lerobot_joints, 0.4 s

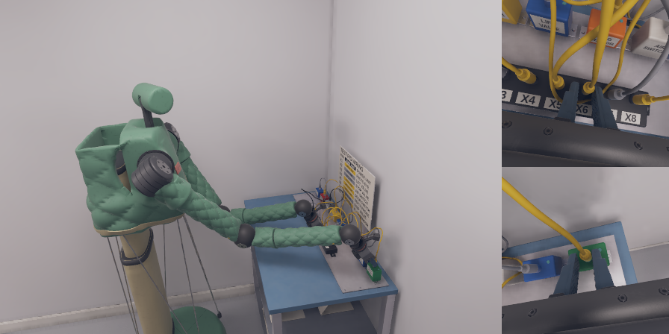R joints 38 -10 32 78 -10 -75 -29, 986 -398 98, 57 1 -82, 0 -100 -1, 20. L joints 24 -9 -27 84 -13 -78 28, 870 -98 61, 57 0 -82, 0 -100 0, 21. Torso joints 905. Base. Camera 361 -1460 1135, 9 90 -42, 99 -13 -7
{"right_j1.pos": 37.8, "right_j2.pos": -9.9, "right_j3.pos": 32.2, "right_j4.pos": 78.0, "right_j5.pos": -9.7, "right_j6.pos": -75.0, "right_j7.pos": -29.4, "right_grip.pos": 19, "left_j1.pos": 24.3, "left_j2.pos": -9.3, "left_j3.pos": -26.9, "left_j4.pos": 84.0, "left_j5.pos": -13.5, "left_j6.pos": -78.3, "left_j7.pos": 27.8, "left_grip.pos": 19, "t1.pos": 905.1, "forward.pos": 0.0, "left.pos": 0.0, "turn_left.pos": 0.0}

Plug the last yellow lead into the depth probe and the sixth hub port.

{"right_j1.pos": 34.3, "right_j2.pos": -11.8, "right_j3.pos": 30.0, "right_j4.pos": 88.2, "right_j5.pos": -8.1, "right_j6.pos": -78.0, "right_j7.pos": -29.8, "right_grip.pos": 19, "left_j1.pos": 21.6, "left_j2.pos": -7.9, "left_j3.pos": -27.8, "left_j4.pos": 92.5, "left_j5.pos": -13.8, "left_j6.pos": -80.0, "left_j7.pos": 26.4, "left_grip.pos": 19, "t1.pos": 905.0, "forward.pos": -0.1, "left.pos": -0.1, "turn_left.pos": 0.0}
